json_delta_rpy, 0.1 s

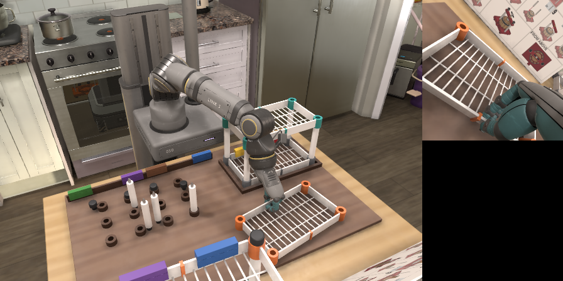R 636 69 34, -23 2 -97, 97 -7 -23, 0, tips 12 32 104, 19 41 105, 7 44 104. Base. Camera 1136 -308 663, -75 33 -57, 43 90 -3

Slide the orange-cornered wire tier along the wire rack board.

{"arm": {"position": {"x": 0.5, "y": -13.1, "z": 0.0}, "rotation": {"roll": 0.2, "pitch": 0.0, "yaw": 0.2}}}
